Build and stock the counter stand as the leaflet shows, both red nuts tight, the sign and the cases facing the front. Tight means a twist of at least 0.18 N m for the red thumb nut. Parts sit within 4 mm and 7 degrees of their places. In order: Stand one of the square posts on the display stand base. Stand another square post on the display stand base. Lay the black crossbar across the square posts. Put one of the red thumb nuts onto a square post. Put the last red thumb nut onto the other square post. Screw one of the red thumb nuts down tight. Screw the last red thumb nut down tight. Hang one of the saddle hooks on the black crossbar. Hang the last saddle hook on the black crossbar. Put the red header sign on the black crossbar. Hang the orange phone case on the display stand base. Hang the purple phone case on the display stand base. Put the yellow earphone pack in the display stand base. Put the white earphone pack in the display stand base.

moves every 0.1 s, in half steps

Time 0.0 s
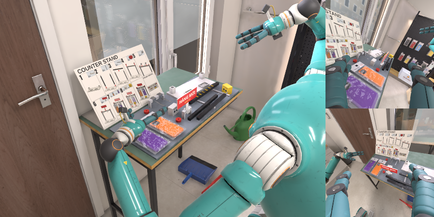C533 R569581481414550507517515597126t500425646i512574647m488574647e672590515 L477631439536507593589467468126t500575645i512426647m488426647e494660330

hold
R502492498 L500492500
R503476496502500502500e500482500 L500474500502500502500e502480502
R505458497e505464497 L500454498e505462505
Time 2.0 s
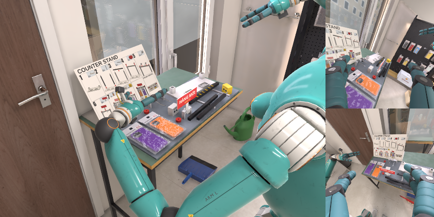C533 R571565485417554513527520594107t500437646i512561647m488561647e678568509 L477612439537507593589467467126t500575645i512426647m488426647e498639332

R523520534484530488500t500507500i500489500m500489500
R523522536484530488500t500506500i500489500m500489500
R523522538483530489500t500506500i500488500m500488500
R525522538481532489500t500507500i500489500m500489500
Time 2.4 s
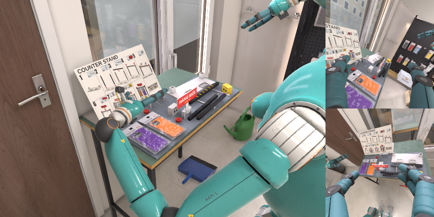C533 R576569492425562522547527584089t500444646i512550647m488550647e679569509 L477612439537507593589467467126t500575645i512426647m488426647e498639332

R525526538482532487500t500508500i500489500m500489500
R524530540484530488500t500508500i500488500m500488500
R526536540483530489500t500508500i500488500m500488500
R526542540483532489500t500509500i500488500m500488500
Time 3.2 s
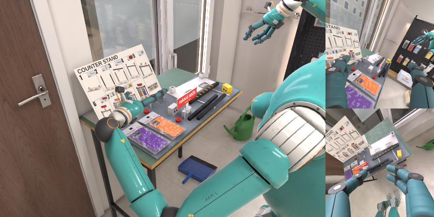C533 R589590512451581533585534541039t500466646i512521647m488521647e679579511 L477612439537507593589467467126t500575645i512426647m488426647e498639332

R532570545485532490500t500512500i500495500m500495500
R534574543485532492500t500513500
R534578545485532492500t500504499i500495499m500495499
R534576545485532490500t500511496i500490497m500490497e527520484
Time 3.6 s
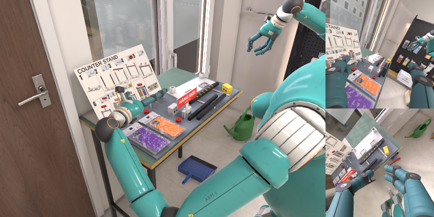C533 R597607521465588533594532515023t500477645i512517647m488517647e682591510 L477612439537507593589467467126t500575645i512426647m488426647e498639332

R534574545485532490500t500503499i500498499m500498499e531502480
R534570543485532490500t500503501i500503501m500503501e522504485
R532572545483532491500t500499502
R532568545485532492500
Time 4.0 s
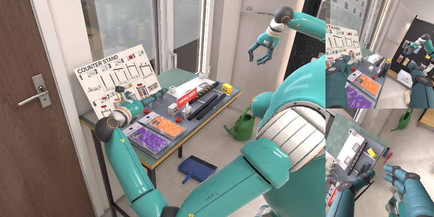C533 R605623531479594528596525489019t500481645i512517647m488517647e687593506 L477612439537507593589467467126t500575645i512426647m488426647e498638332

R532568545485532490500i500501500m500501500
R530564543485532490500
R530562543485532490500
R530560545485532490500
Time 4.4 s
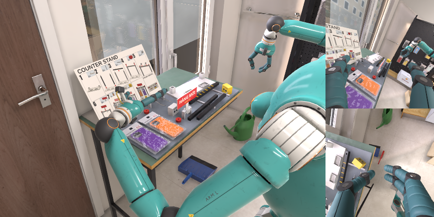C533 R612637541492598521592515463020t500481646i512518647m488518647e687594506 L477612439537507593589467467126t500575645i512426647m488426647e499639332

R532560545483532489500
R530560545483532489500
R528558541485530490500
R527554538487528490500
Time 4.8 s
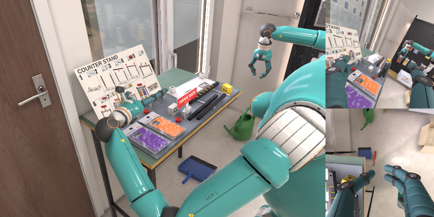C533 R618649549503599510583503444020t500481646i512518647m488518647e683596509 L477612439537507593589467468126t500575645i512426647m488426647e499639332

R522542531489522492500
R515530520493514495500
R508518511496508497500
hold
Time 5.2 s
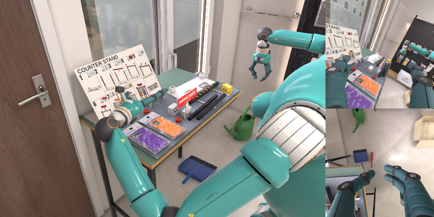C533 R622656554508600503575496434020t500481646i512518647m488518647e679600510 L477612439537507593589467467126t500575645i512426647m488426647e498639332

hold
hold
B500501500
B502504500
B503509500
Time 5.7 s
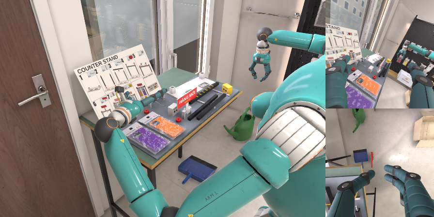C533 R621656553508600503575496434020t500481646i512518647m488518647e679600510 L476612439537507593589467467126t500575645i512426647m488426647e498639332

B505514500
B506518500
B508521500
B509525500
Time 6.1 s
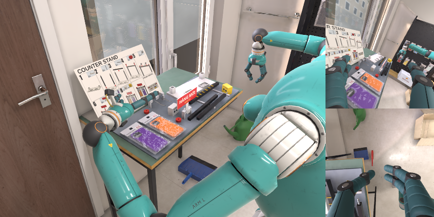C533 R613656549508600503575496434020t500481646i512518647m488518647e672600506 L469612434537507593589467467126t500575645i512426647m488426647e491639328

B510528499
B511531499
B512533500
B513535500
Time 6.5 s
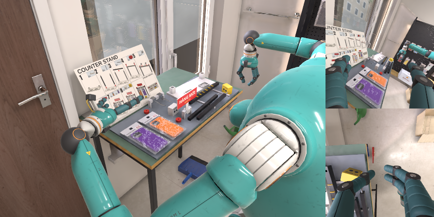C533 R601656541508600503575496434020t500481646i512518647m488518647e660600499 L456612427537507593589467467126t500575645i512426647m488426647e479639321

B513536500
B514537500
B514538500
B514538499
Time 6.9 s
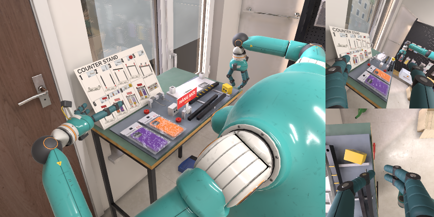C533 R585656533508600503575496434020t500481646i512518647m488518647e645600491 L440612419537507593589467467126t500575645i512426647m488426647e464639313

B513536499
B513535500
B512534500
B511532500
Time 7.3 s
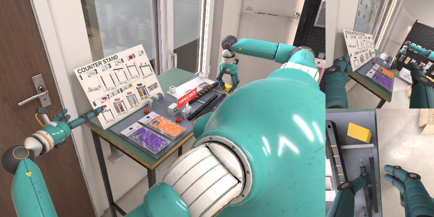C533 R571656525508600503575496434020t500481646i512518647m488518647e630600483 L426612411537507593589467467126t500575645i512426647m488426647e449639305

B510529500
B510526500
B508522499
B507518499
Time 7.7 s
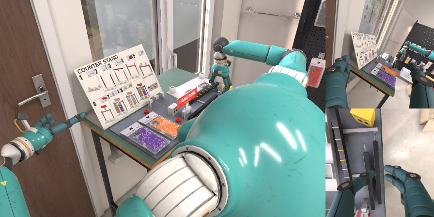C533 R561656519508600503575496434020t500481646i512518647m488518647e620600477 L416612406537507593589467467126t500575645i512426647m488426647e438639299

B505514500
B504510500
B502506500
hold
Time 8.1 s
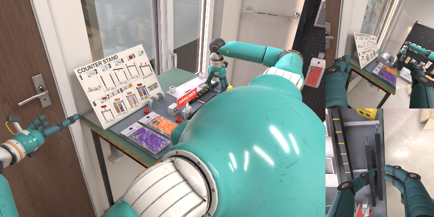C533 R558656518508600503575496434020t500481646i512518647m488518647e616600474 L413612404537507593589467467126t500575645i512426647m488426647e434639297

hold
hold
hold
hold
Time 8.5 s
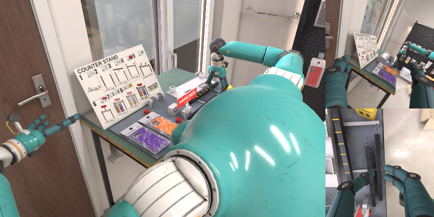C533 R558656518508600503575496434020t500481646i512518647m488518647e616600474 L413612404537507593589467467126t500575645i512426647m488426647e434639297

R500520500
R500540500
R502548500
R502544502
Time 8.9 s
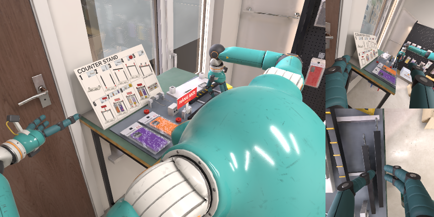C533 R558664518508600503575496434020t500481646i512518647m488518647e615603474 L413612404537507593589467467126t500575645i512426647m488426647e434639297

R502536502
R502526500
R504518499
R505514497
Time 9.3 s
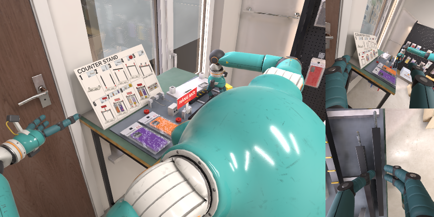C533 R559669518508600503575496434020t500481645i512518647m488518647e615606473 L413612404537507593589467467126t500575645i512426647m488426647e434639297

R505510497
R505510497
hold
hold
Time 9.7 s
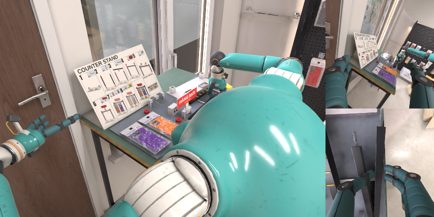C533 R560671517508600503575496434020t500481646i512518647m488518647e616606472 L413612404537507593589467467126t500575645i512426647m488426647e434639297

Rt500504500i500496500m500496500
Rt500505500i500495500m500495500
Rt500505500i500495500m500495500
Rt500501500i500499500m500495500
Rm500495500
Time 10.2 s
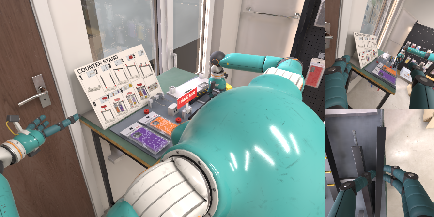C533 R560671517508600503575496434014t500483646i512515647m488513647e616606472 L413612404537507593589467467126t500575645i512426647m488426647e434639297

Rt500506498i500495499m500497499
Rt500517493i500487495m500490495
Rt500526487i500480491m500483491
Rt500527485i500479490m500481490
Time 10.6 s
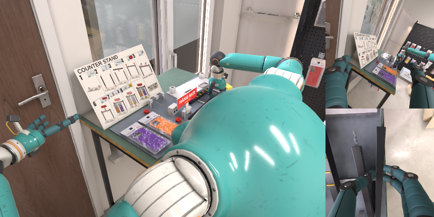C533 R560671517508600503575496434010t500486645i512514647m488512646e616606472 L413612404537507593589467467126t500575645i512426647m488426647e434639297

Rt500526486
Rm500481491
hold
hold
R500476500502500500500
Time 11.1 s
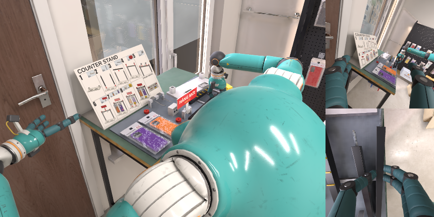C533 R560671517508600503575496434010t500486645i512514647m488512646e616606472 L413612404537507593589467467126t500575645i512426647m488426647e434639297

R502452502504498501500
R503442507512490502500
R504446511518480501500e521464493
R504452515522476499500
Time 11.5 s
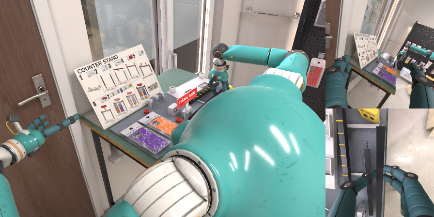C533 R560660519507599512580502440010t500486645i512514646m488512646e619599472 L413612404537507593589467467126t500575645i512426647m488426647e434639297

R504456517526474500500
R504456517528472500500
R506456515528474500500
R506456517526474500500
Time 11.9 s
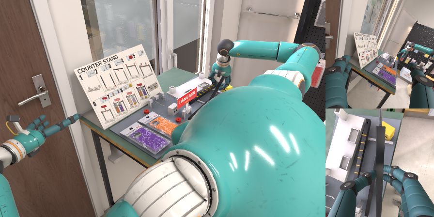C533 R561650523502594533590513458010t500486645i512514646m488512646e626591468 L413612404537507593589467467126t500575645i512426647m488426647e434639297

R504458517526474500500
R501460518528474500500
R499464520528474502500
R495464521530476502500
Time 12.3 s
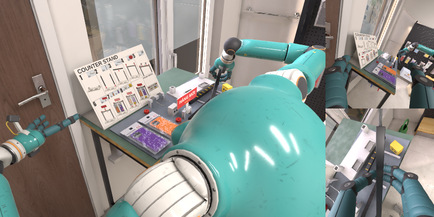C533 R561642527493586551596519480010t500486645i512514646m488512646e631592463 L413612404537507593589467467126t500575645i512426647m488426647e434639297

R491466523530476502500
R484470526529478506500
R480474529531478509500
R473478530531480511500
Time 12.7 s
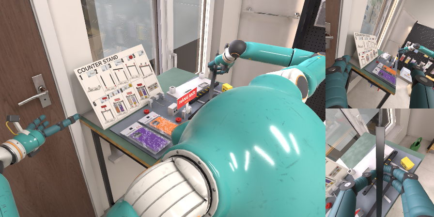C533 R557634534478569569596526505010t500486645i512514646m488512646e635597459 L413612404537507593589467467126t500575645i512426647m488426647e434639297

R465482531531482511500
R455484532533482511500
R447484529533482511500
R442484522533482509500
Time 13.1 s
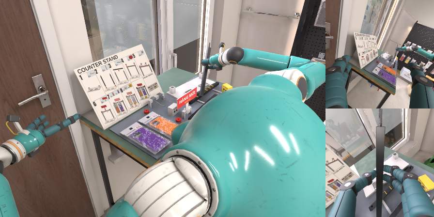C533 R548630540465552578593530522010t500486645i512514646m488512646e634604459 L413612404537507593589467467126t500575645i512426647m488426647e434639297

R439484517533482507500
R440482511532482503500t500525487m500480490
R442482508530482500500e466574499
R443484504528482500500e438636481
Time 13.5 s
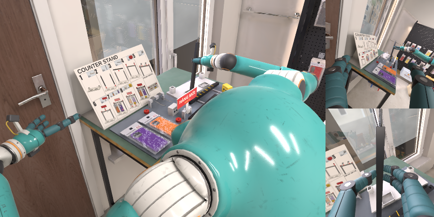C533 R534626543453531582588524541010t500486645i512514646m488512646e628616461 L413612404537507593589467467126t500575645i512426647m488426647e434638297

R439486501528484500500e410660469
R435486501529484498500e396636467
R431478500533482497500e401596473
R429484500533482497500e417562484
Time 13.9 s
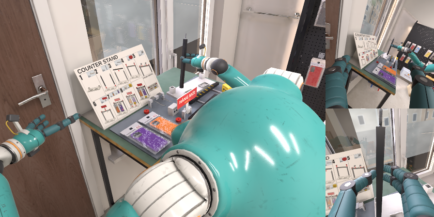C533 R518621544441511580581510558010t500486645i512514646m488512646e607644455 L413612404537507593589467467126t500575645i512426647m488426647e434638297

R431494502531484496500e438536493
R443502506525488498500e454522497
R466520509514494500500e465518493
R485528508e477516489
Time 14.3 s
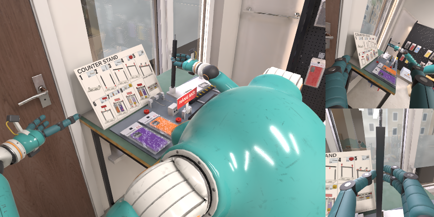C533 R507623545436500576576500564010t500486645i512514646m488512646e596650453 L413612404537507593589467467126t500575645i512426647m488426647e434639297

R495512503500498500500e489508494
Re496502499
hold
R500500500
R498500502502500498500
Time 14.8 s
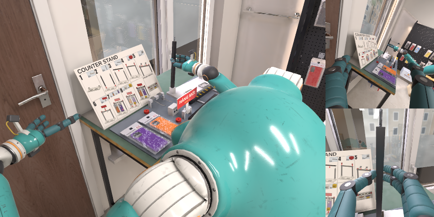C533 R507624545435500576576500565010t500486645i512514646m488512646e594651452 L413612404537507593589467467126t500575645i512426647m488426647e434639297

R495502503505500497500
R493502505507500495500e492502501
R493502505507498495500
R493502503507498495500e490504499
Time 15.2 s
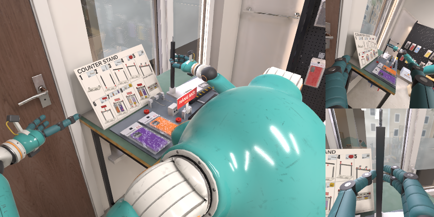C533 R506624546434499576575495565010t500486645i512514646m488512646e593651453 L413612404537507593589467467126t500575645i512426647m488426647e434639297

R498506502
R500510500
R500510500e489510490
R500510500e486512488
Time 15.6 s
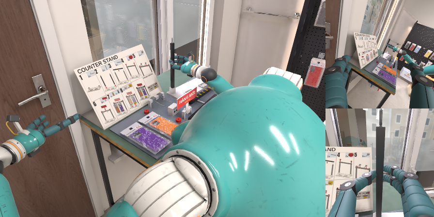C533 R505626546434498575575493565010t500486645i512514646m488512646e591653451 L413612404537507593589467467126t500575645i512426647m488426647e434639297

R498510500e489510490
R500510500e491508491
R500512500e491508491
R500510500e493506491
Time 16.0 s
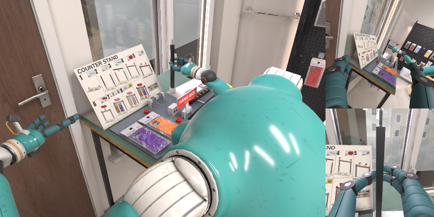C533 R505628547434498575575493565010t500486645i512514646m488512646e589655449 L413612404537507593589467467126t500575645i512426647m488426647e434639297

R500512500e493508491
R500510500e493508491
R500512498e493508491
R500510498e493506491
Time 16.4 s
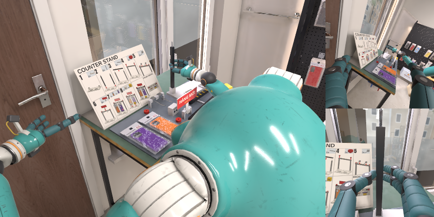C533 R505631546434498575575493565010t500486645i512514646m488512646e588656448 L413612404537507593589467467126t500575645i512426647m488426647e434639297

R500512500e493506491
R500510500e493506493
R500512500e495506493
R500512500e495506493
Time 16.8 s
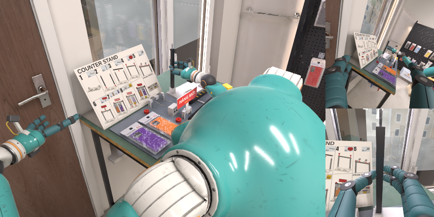C533 R505634546435498576575493565010t500486645i512514646m488512646e586658446 L413612404537507593589467467126t500575645i512426647m488426647e434639297

R500510500e493504493
R500508500e493504493
R500508500
R500500500500500500500 L500500500
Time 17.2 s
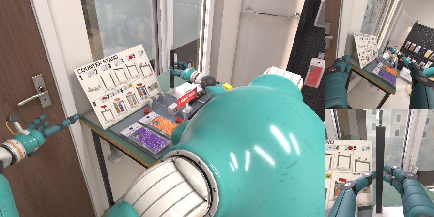C533 R505634546435498576576493565010t500486645i512514646m488512646e585658445 L413612404537507593589467467126t500575645i512426647m488426647e434639297

hold
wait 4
Rt500523488i500480491
Rt500512495i500490496m500490496
Rt500499500i500500501m500500501
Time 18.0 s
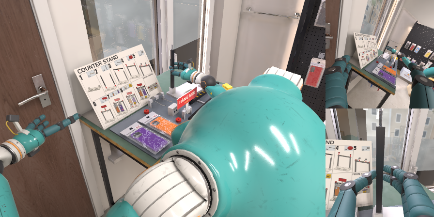C533 R505634546435498576576493565011t500485645i512514647m488512646e585658445 L413611404537507593589467467126t500575645i512426647m488426647e434638297

Rt500498500i500502500m500502500
Rt500498500i500503500m500503500
Rt500497499i500504499m500504499
Rt500492500i500508500m500510500
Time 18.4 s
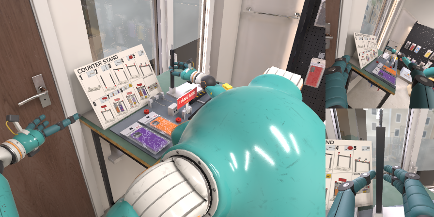C533 R505634546435498576576493565018t500482645i512517647m488516646e585658445 L413611404537507593589467467126t500575645i512426647m488426647e434638297

Rt500491500i500508500m500510500
hold
Rt500497500
hold
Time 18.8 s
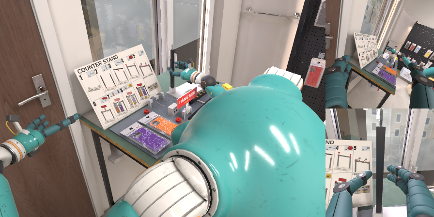C533 R505634546435498576576493565033t500474645i512524647m488525646e585658445 L413611404537507593589467467126t500575645i512426647m488426647e434638297

R510500487i500501500
R524500471
R536494461
R539480457
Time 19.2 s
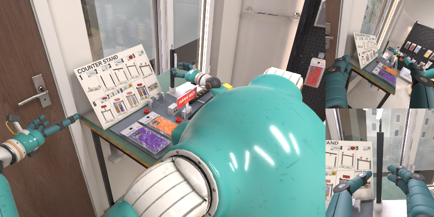C533 R511633540435498576576493565034t500474645i512525647m488525646e589660440 L413611404537507593589467467126t500575645i512426647m488426647e434638297

R527470468
R512466486498500500500
R501474496481498521500
R498486500454498554500t500501500i500499500m500499500
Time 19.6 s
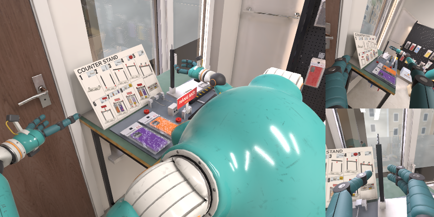C533 R514627537434498575575509566034t500474645i512525647m488525646e590661438 L413611404537507593589467467126t500575645i512426647m488426647e434638297

R508498499448500553500t500502500i500498500m500498500
R521500497464504525500t500510497i500492498m500493498
R535500497473506502500t500503499i500497499m500498499
R547500497470508496500t500510497i500491498m500492498
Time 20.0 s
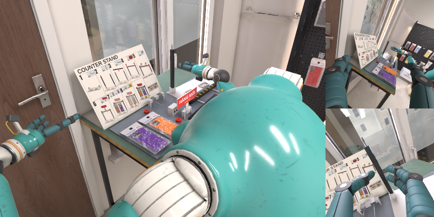C533 R519627536436509577573539556023t500480644i512520646m488521645e583663435 L413611404537507593589467467126t500575645i512426647m488426647e434638297

R555500494466508495500t500497502i500501501m500502501
R557500494466508495500t500503500i500497500m500498500
R555498494465508493500t500495502i500503501m500502501e512484530
R555498496465510493500m500501501
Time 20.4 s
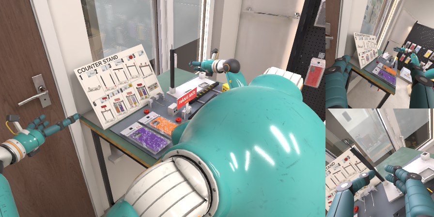C533 R530628535441528576577548542021t500481644i512518646m488520646e586661440 L413611404537507593589467467126t500575645i512426647m488426647e434638297

R553500496465510493500t500497501
R549502495465510493500
R545502494467510493500
R541504494467510493500
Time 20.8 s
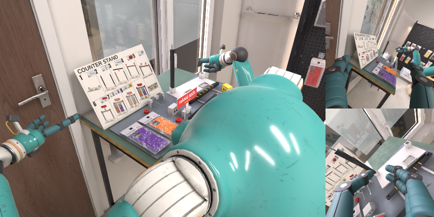C533 R542629534450552569583552521026t500478645i512520646m488521647e590656448 L413611404537507593589467467126t500575645i512426647m488426647e434638297

R535506493467512491500
R529506492467512489500e526462542
R522508491467514489500e536456542
R516510490468516487500e535454537
